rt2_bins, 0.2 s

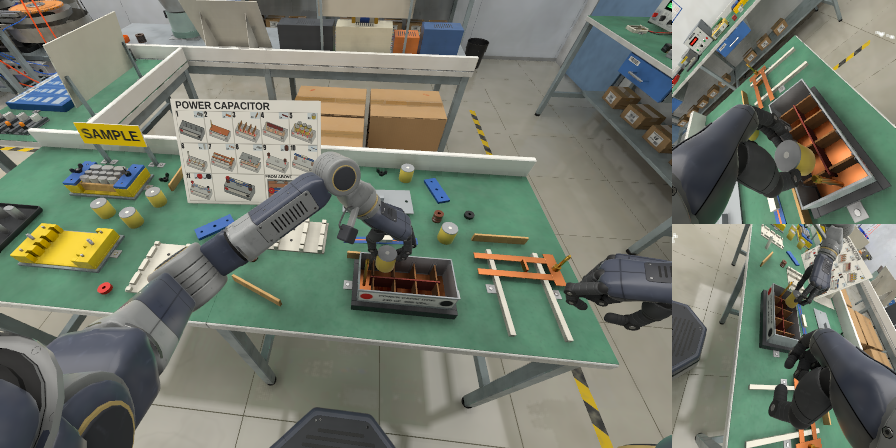R 332 -378 208, 0 0 -100, 41 91 0, 13, tips 17 27 106, 17 66 108, 6 44 74, -10 40 66, -22 40 59. L 473 -68 123, 1 -2 -100, -1 100 -2, 37, tips 15 -20 124, 24 -72 125, 6 -72 125, -10 -43 56, -22 -42 51. Base. Head 6 50. Camera 110 7 646, 64 7 -77, 11 -99 0

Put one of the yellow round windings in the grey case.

0 128 128 128 128 128 128 221 128 128 128 128 128 128 128 128 128 128 128 128 128 128 128 128 128 118 128 128 128 196 128 128 128 128 128 128 128 128 128 128 128 128 128 128 128 128 128 128 128 128
